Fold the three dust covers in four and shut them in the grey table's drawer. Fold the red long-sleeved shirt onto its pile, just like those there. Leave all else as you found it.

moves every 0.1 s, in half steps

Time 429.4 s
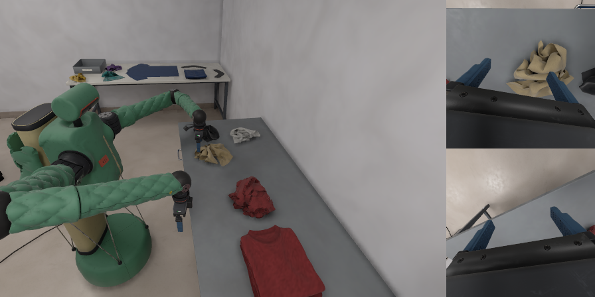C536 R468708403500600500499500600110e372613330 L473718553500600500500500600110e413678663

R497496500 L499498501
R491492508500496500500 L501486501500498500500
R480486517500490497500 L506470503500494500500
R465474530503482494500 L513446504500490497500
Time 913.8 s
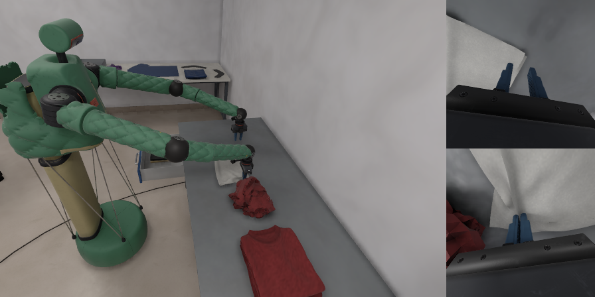C536 R549754519500600500478500598002e453648449 L541738608500600500595500531030e420652640

R504488501e504512538 L478492491501488499505
R511488502e504514547 L465490485500480500500
R516490503e505520555 L455488481500476500508
R514494502 L452488479499472499500
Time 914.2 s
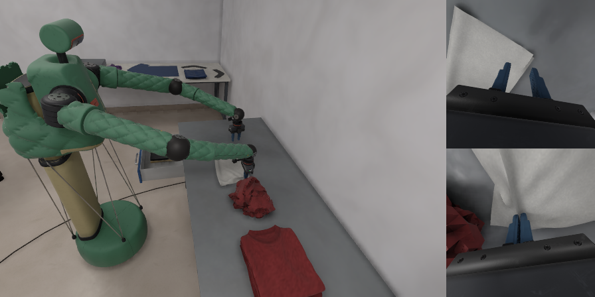C536 R551753519500600500478500598002e454647452 L535737605500600501590500543038e417651647

R508498500500500500510 L453488477499472499504
R505500494 L453488477499472501500
R502498491500500500526 L453488474499474501503
R501496487 L453490477499474501500e496506504
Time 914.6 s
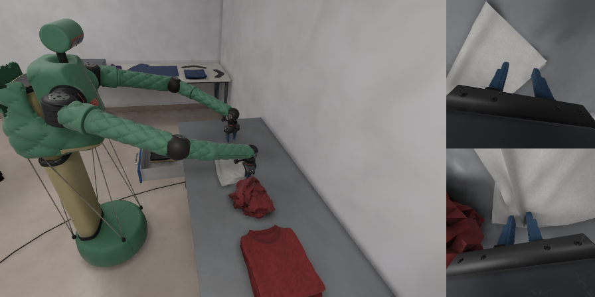C536 R553754518500600500478500598029e454648453 L526735600500600500580500560045e413651655

R499496486 L453490477500474500504
R499494489 L456488477500472500500
R500492492 L457492473499472501500
R498480496 L463496470499472501500
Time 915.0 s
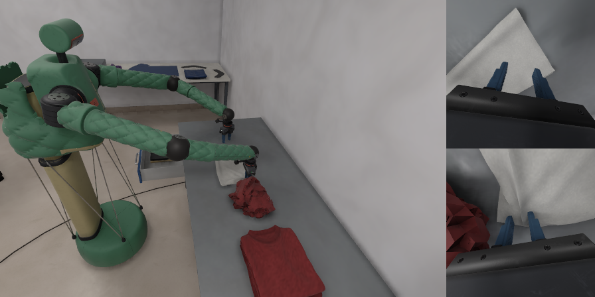C536 R554753516500600500478500598028e454648452 L518733594500600500567500574049e411651660

R497468500 L470498465500472500504
R497452506 L478500459500472500500
R495444512500500500508 L482504454500472500500
R493448526500502500500e508488536 L483506456499474501500e516516461
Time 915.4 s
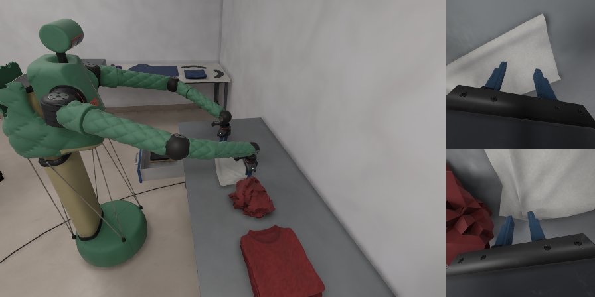C536 R554746516500600500478500598031e454644449 L513734586500600500551499586053e411653659

R491458543500504500512 L485508454500474500503e518514459
R489470557500504500500 L486506455500472500500
R488476564499504499507 L486508453500472500500
R487482566499504499500 L488506454499472499500
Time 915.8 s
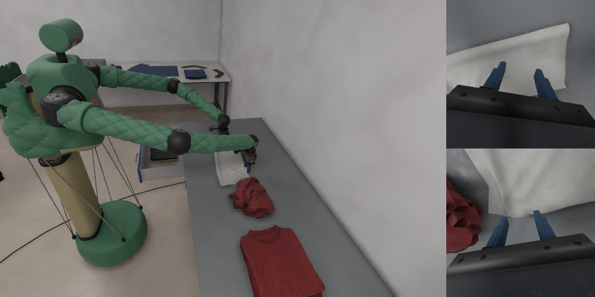C536 R552739527500600500481500598050e455640454 L510736577500600501533500594056e413654655

R487486566500504500504 L486506453499474499504
R484492566500504500500e506518578 L483506453500472500500
R485496565500504500504e503520578 L485506454500472500500
R484498566500504500500e505520585 L486506453500474500500
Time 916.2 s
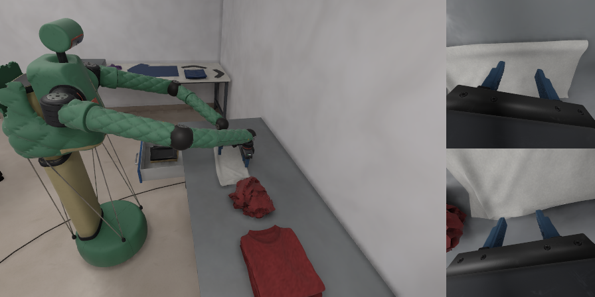C536 R550738540500600500484500599058e456640462 L508738567500600500514500599060e414657650

R484504566500504500504e500530584 L486506453500474500503
R483504568e499532582 L485506454500472500500
R482506565500502500500e496536582 L485508454500472500500
R486504555e496530580 L486504461499478499500
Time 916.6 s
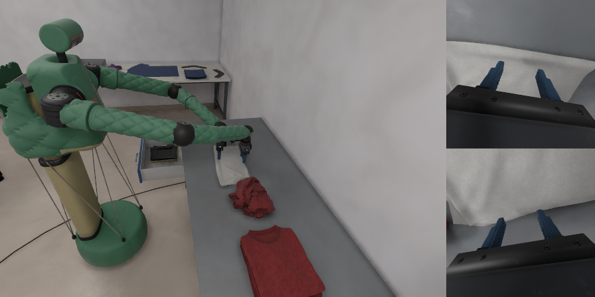C536 R547740553500600500486500599062e457642472 L505740557500600500494500600063e416660644

R488500540500502500500 L491500474499484499500
R493498520 L495498488
R496496507499502499503
L497496500500500500500
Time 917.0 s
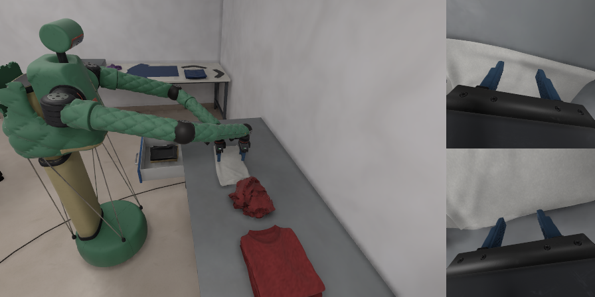C536 R546741559500600500487500599062e457642477 L505741553500600500487500599063e417661642

R497494500501500499500
hold
hold
hold
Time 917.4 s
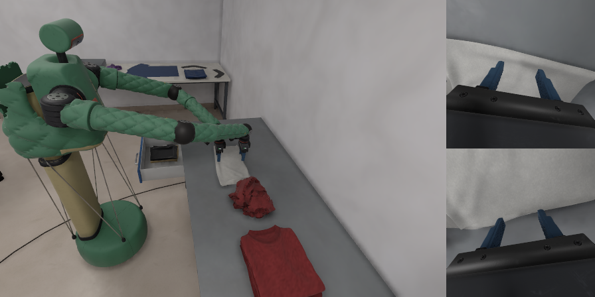C536 R546741559500600500487500599065e457642476 L505741554500600500487500599063e417661643

hold
R500530500 L506530500e508516467
R503560500500498500500 L511560497500498500500
R500566500 L508566497
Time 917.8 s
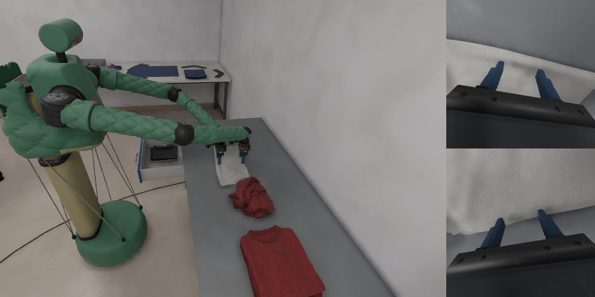C536 R547749559500600500486499599065e456646479 L506749553500600500486500599063e417663639

R500544500 L503546500
R496526502 L497526500
R494518500499500499497 L496518499
R496506499499500499496 L497508500
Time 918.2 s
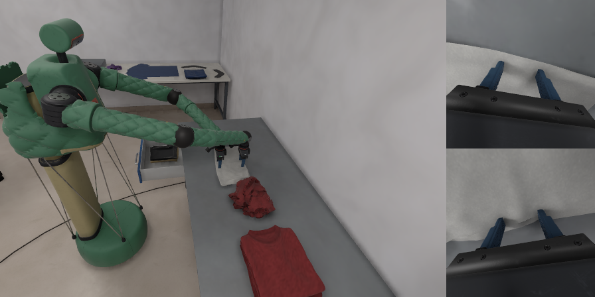C536 R547754559500600500486500599062e455651482 L507755553500600500486500599063e416667637

R496504499500500500509
hold
hold
hold
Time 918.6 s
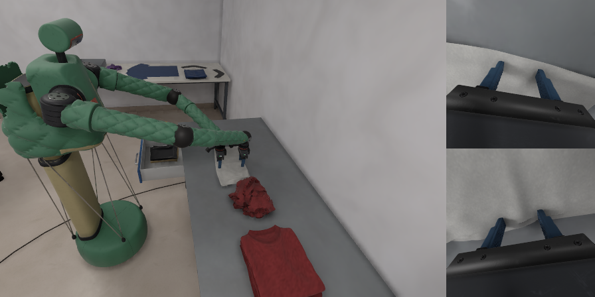C536 R547754559500600500486500599064e455652483 L507755553500600500486500599063e416667637

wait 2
R496504499500500500490 L497502503500500500490
L497502503500500500490
L499502501500500500490
hold
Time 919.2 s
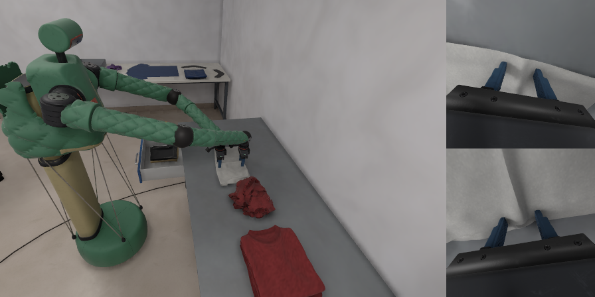C536 R547754559500600500486500599054e455652483 L507755553500600500486500599053e416667637

hold
L496502502
R496504499500500500491 L496502502500500500492
hold
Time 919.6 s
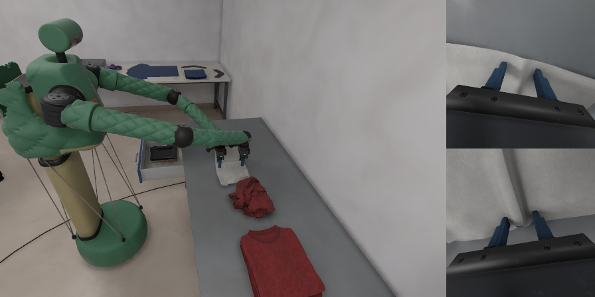C536 R547754559500600501486499599045e455652483 L507755553500600500486500599053e416667637

hold
hold
hold
hold
R496504499499500501490 L497502500500500500490
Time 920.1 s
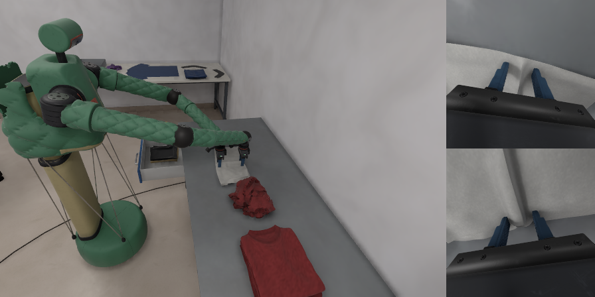C536 R547754559500600501486499599045e455652482 L507755553500600500486500599037e416667637

hold
hold
hold
R496504499499500499490 L496502502500500500490
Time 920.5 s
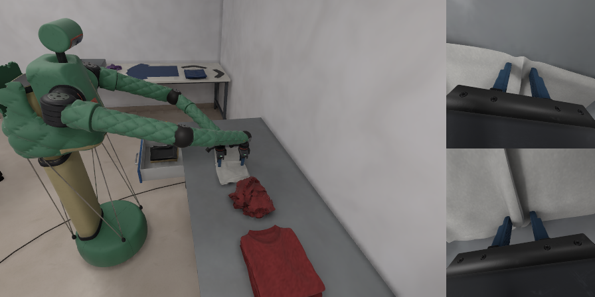C536 R547754559500600500486500599028e455652483 L507755553500600500486500599028e416667637

hold
hold
R496504499500500500500
R496504499500500500490 L497502500500500500490
R496504499500500500490
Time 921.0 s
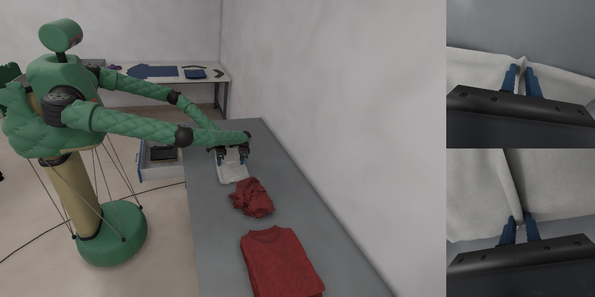C536 R547754559500600501486499599018e455652482 L507755553500600500486500599018e416667637

hold
hold
R496504499497500500491 L496502502500500500491
hold
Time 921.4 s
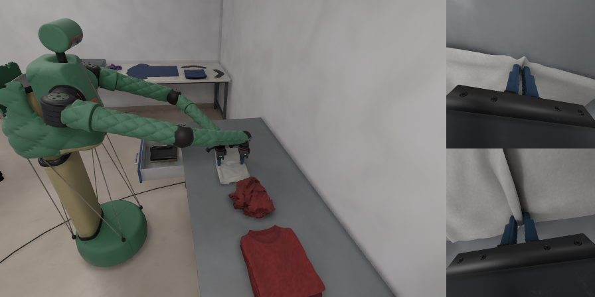C536 R547754559500600500486500599014e455652483 L507755553500600500486500599008e416667637

hold
R496504499500500500500
R496504499500500500493 L497502500500500500495
hold
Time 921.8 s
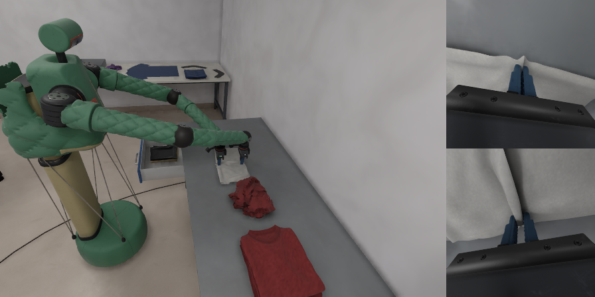C536 R547754559500600500486500599013e455652483 L507755553500600500486500599003e416667637

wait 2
R497500500 L496498502
R497494500 L496492502
R497482500 L499480501
R496468499e500498527 L499468501
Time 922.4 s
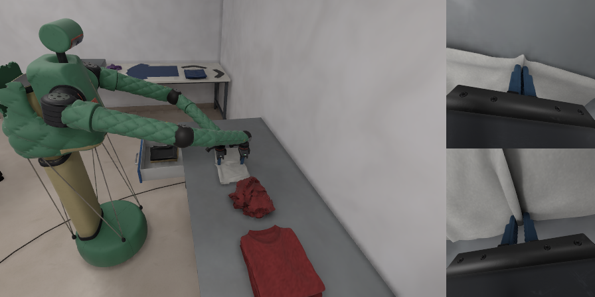C536 R547754559500600500486500599013e455651482 L507754553500600500486500599002e416667637

R496458499 L497460500500500500490
R497456500 L494458500
R496464502 L494462500e509486490
R497470500 L499472501
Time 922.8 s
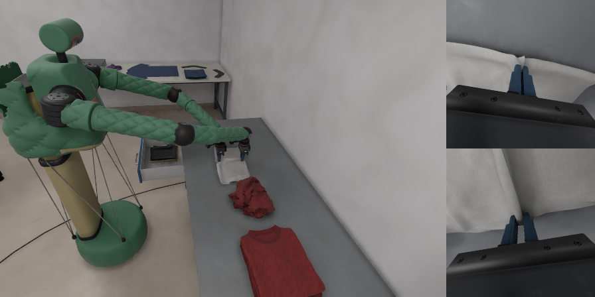C536 R547746559500600500486500599013e456646479 L506746553500600500486500599002e417663640

R497480500 L499482501
hold
hold
hold
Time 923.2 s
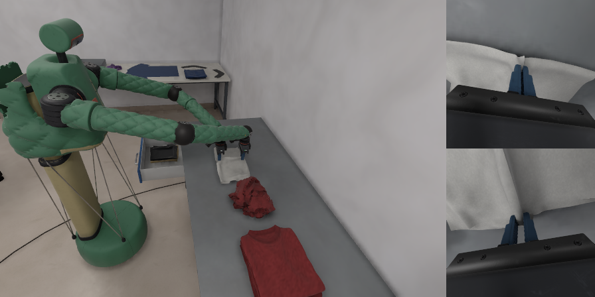C536 R547744559500600500486500599013e456645479 L507744553500600500486500599002e417662640

hold
hold
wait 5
R496496502500500500523
R496496504500500500539
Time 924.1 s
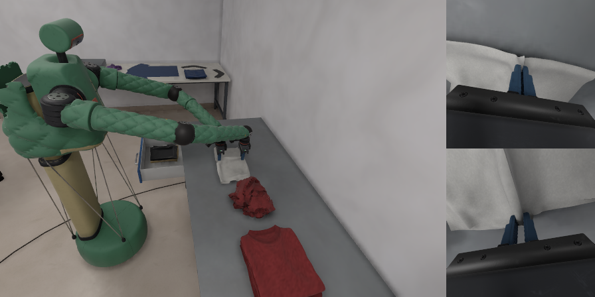C536 R547744559500600500486500599021e456645478 L507744553500600500486500599002e417662640

R496498504 L497498500
R497502503 L499502501
R497510500 L499510501
R496520502 L497518500
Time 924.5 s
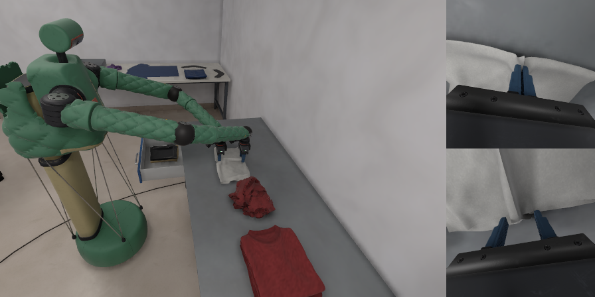C536 R547746559500600500486500599052e456646479 L507746553500600500486500599002e417662640

R496528502 L497524500
R497530500 L497524500
R497526500 L496520502
R496522499 L497514500
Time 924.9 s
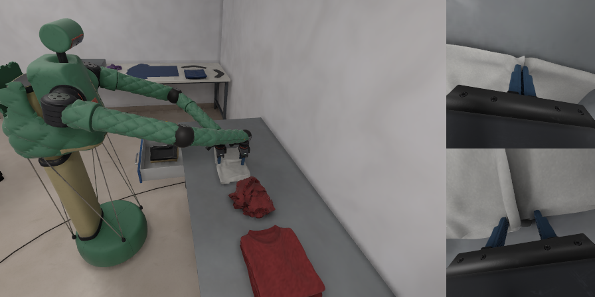C536 R547753559499600500486500599052e455651482 L506751553500600500486500599002e417665638

R497512500e490526550 L499508501
R497506500 L497504500
R497500500
hold
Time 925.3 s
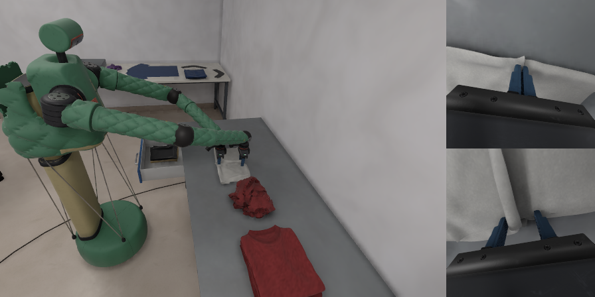C536 R547754559500600500486500599052e455651483 L506752553500600500486500599002e417666638

R497500500
hold
R497500500499500499490
R496498499499500499490
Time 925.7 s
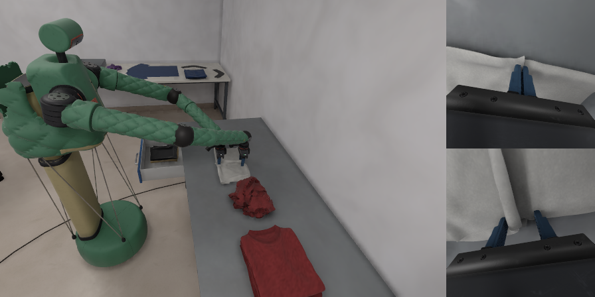C536 R547754559500600500486500599052e455651483 L506752553500600500486500599002e417666638

R496496496499500499490
R496496496500500500496
hold
hold
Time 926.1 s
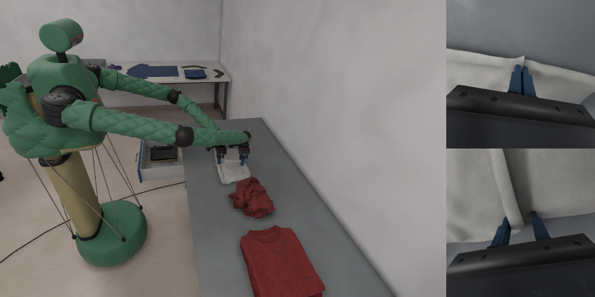C536 R547754559500600501486499599038e455651482 L507753553500600500486500599002e417666638

R496496499499500499490
R497498500499500499490
R497498500499500499495
hold
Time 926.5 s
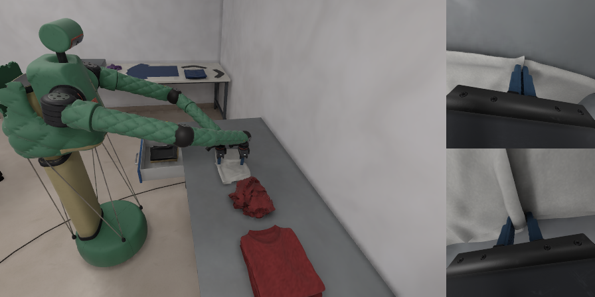C536 R547754559500600500486500599024e455651482 L507752553500600500486500599002e417666638

R496498499500500500490
R497498500500500500490
R497498500500500500495
hold
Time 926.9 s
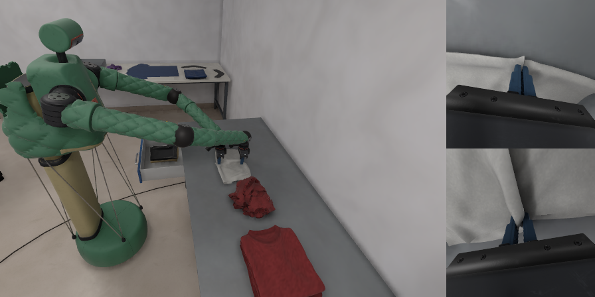C536 R547754559500600500486500599011e455651482 L507752553500600500486500599002e417666638

R496498499500500500495
R497498500500500500495
hold
hold
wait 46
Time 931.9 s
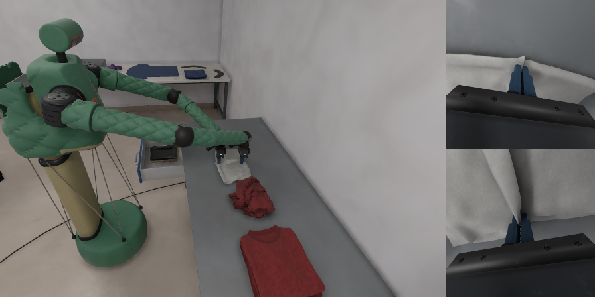C536 R547754559500600500486500599004e455651482 L507752553500600500486500599002e417666638

R496496499
R497490500 L499490501
R497480500 L497482500
R496466502 L497470500
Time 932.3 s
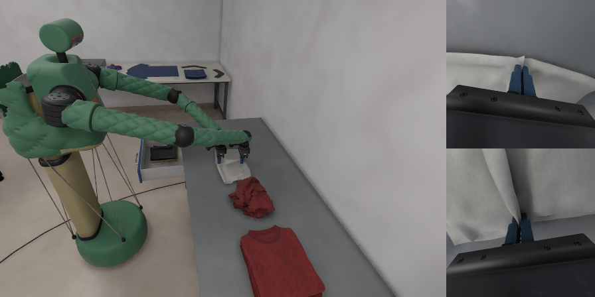C536 R547752559500600500486500599004e455650482 L507751553500600500486500599002e417666638

R497456500 L497464500
R497452500 L497458500e509486490
R497454503 L496462502e509486490
R499460501 L497468503
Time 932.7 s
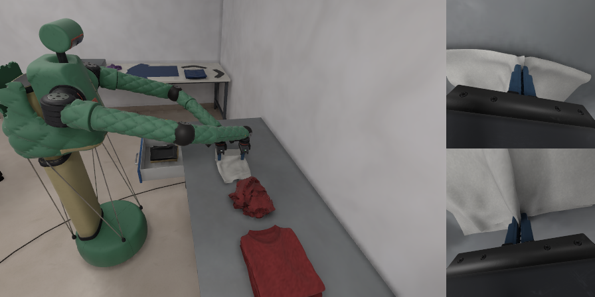C536 R547744559500600500486500599004e456645478 L506743553500600500486500599002e417662640

R497472500 L499478501
R497484500 L499486501
hold
hold
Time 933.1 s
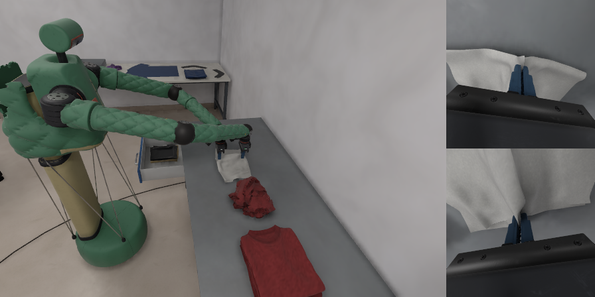C536 R547741559500600500486500599004e457644477 L507742553500600500486500599002e418661640

R497496500
hold
R497482500 L497482500
R497464500e500496530 L497464500
R497440500 L499440501
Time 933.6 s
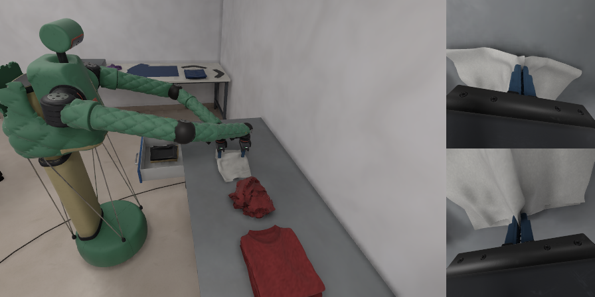C536 R547737558500600500486500599004e457642476 L507737553500600500486500599002e418659641

R496420502 L496424502
R496412502 L497412500e511464497
R497408503 L497410500500498500500e512462495
R497410503 L497410500e511464494
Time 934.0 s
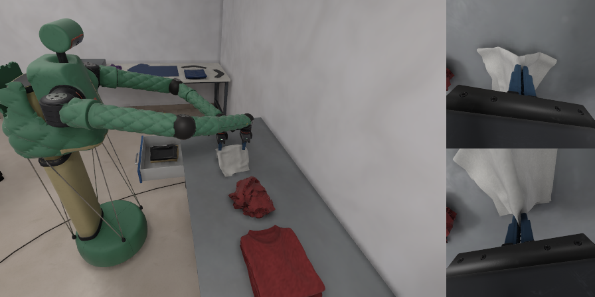C536 R547720559500600500486500599004e458632472 L507720553500600500485500599002e419651644

R497410503500498500500 L497412500e511470491
R495414503 L497414503e511470491
R495418503 L495416506e508466497
R489424512 L488426513
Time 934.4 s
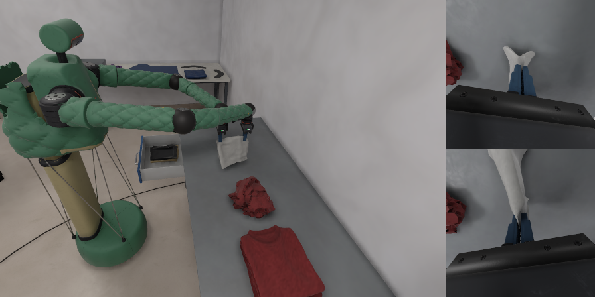C536 R546704559500600501485499599004e458623469 L506704553500600500485500599002e420643646

R479438524 L480436522
R465454539e501490538 L467456537
R455470551e501494544 L456470552
R448480561e501502549 L448482561
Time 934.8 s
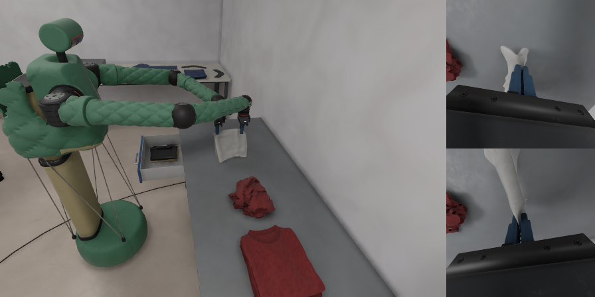C536 R540696568500600501485500599004e458617470 L499696561501600500485500599002e416638655

R444486565e502510552 L444490565
R443488567e502508555 L444488565
R441490566 L441490566
R444490563 L443490564
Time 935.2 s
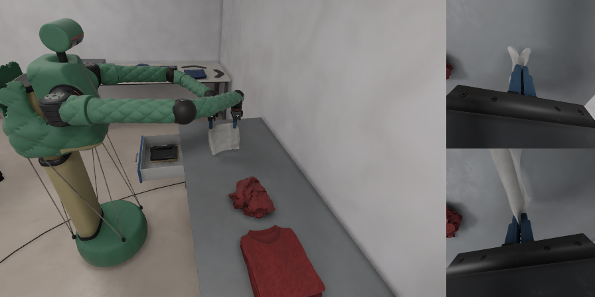C536 R529694581500600500485500599004e458615476 L488694575501600500485500599002e407638670

R443490564 L443492564
R441490566e498510560 L444490563e456500555
R444490563e498508560 L444490563
R453490552e497510554 L453490552
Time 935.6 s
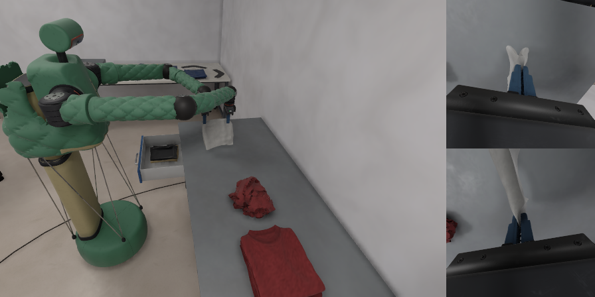C536 R517693595500600500485500599004e458613483 L477693588501600500485500599002e397637684

R463492539e497512546 L464492540
R480492520e498512536 L480494520
R492496503e500518530 L492498503
hold
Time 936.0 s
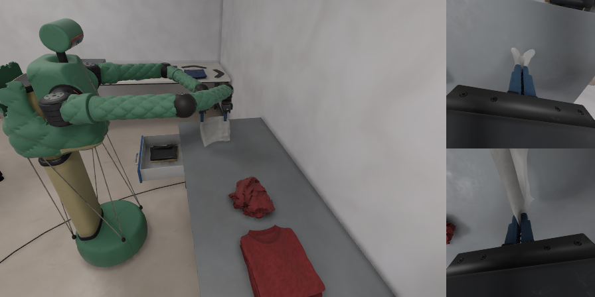C536 R514692599500600500485500599004e458613486 L474692592500600500485500599002e392637689

hold
hold
hold
hold
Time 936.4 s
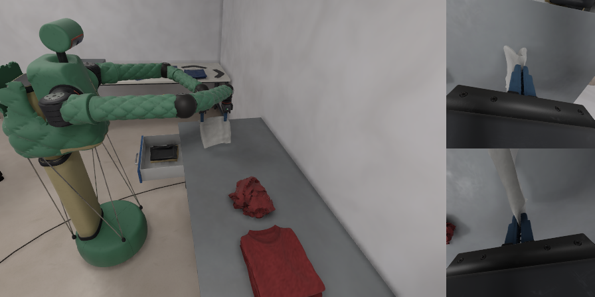C536 R514692599500600500485500599004e458613486 L474692593500600500485500599002e392637689

L498494496
hold
L498496496
R498496496
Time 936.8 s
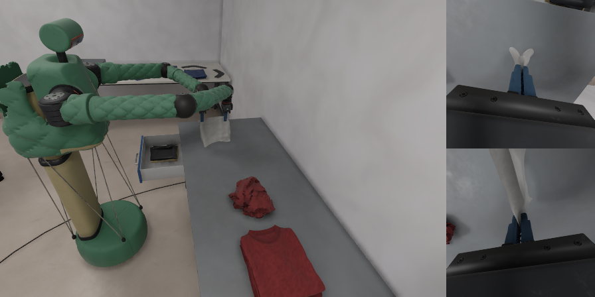C536 R514692599500600500485500599004e458613486 L474692592500600500485500599002e392636689

hold
hold
R497496497
hold
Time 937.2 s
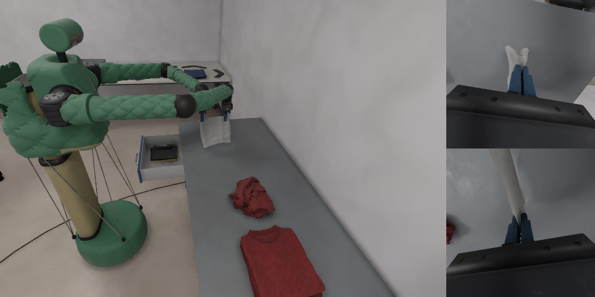C536 R514692599500600500485500599004e458613486 L474692592500600500485500599002e392636689

hold
hold
B494500500
B480500500
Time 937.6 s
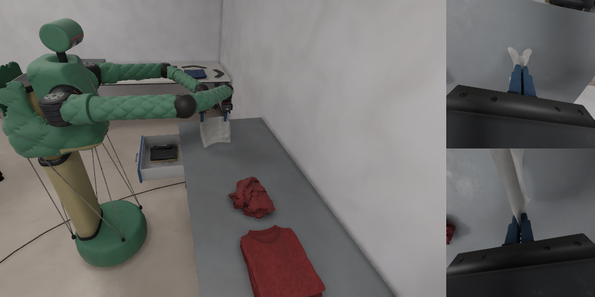C536 R513693598500600500485500599004e457613486 L473693592500600500485500599002e391636689

B465499499
B455499498
B453500498
B461502497
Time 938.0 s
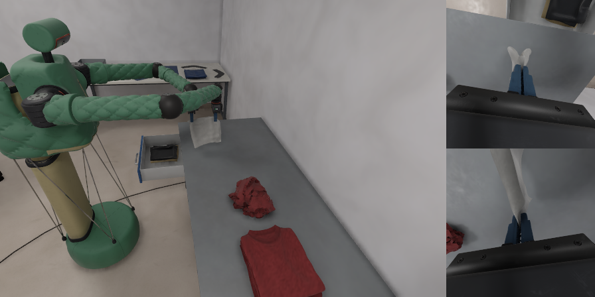C536 R494690593501600501485500599004e442611479 L454691587501600500485500599002e376636685

B477501499
hold
hold
R511510502499500501500
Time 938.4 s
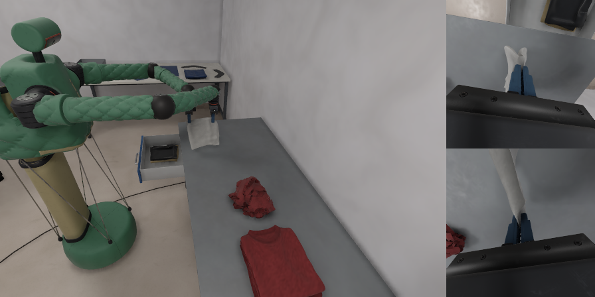C536 R494694594499600500485500599004e435614482 L454694587499600500485500599002e371637682

hold
hold
hold
hold
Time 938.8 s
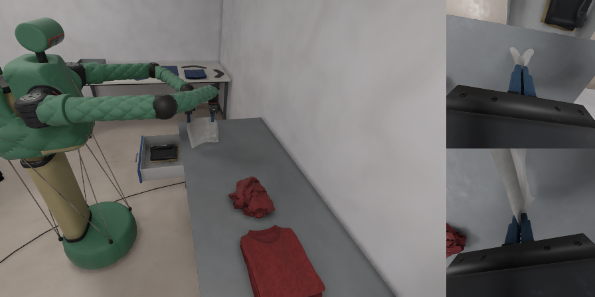C536 R492691592500600500485500599004e436612479 L451691586501600500485500599002e371636684

hold
hold
hold
R498496496 L499498499
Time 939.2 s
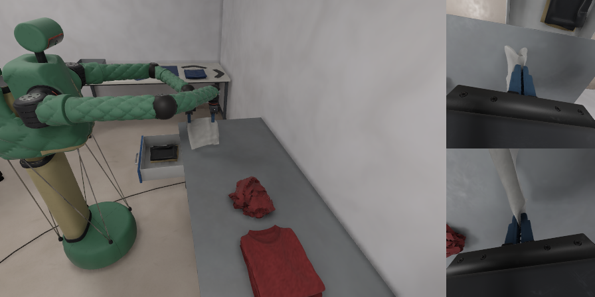C536 R493693593500600500485500599004e436613481 L453693587500600500485500599002e371637683

hold
hold
hold
hold
